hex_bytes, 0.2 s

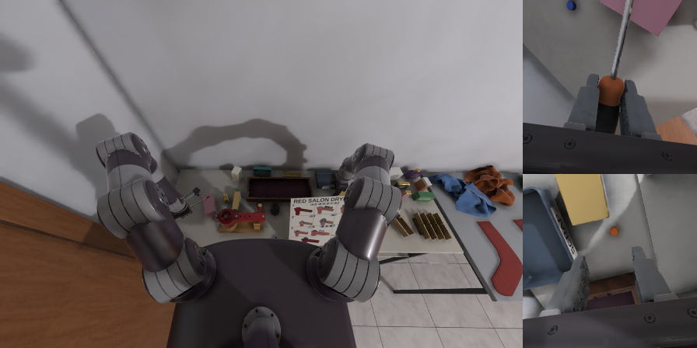R 394 852 466, 0 100 0, -10 0 -99, 50. L -364 817 343, -15 95 26, 55 30 -78, 27. Base. Head 0 56. Camera 1727, 0 83 56, 100 0 0

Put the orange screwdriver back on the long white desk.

7FC8007FE80080080078863E7958A26C778A4DED45800800800800800
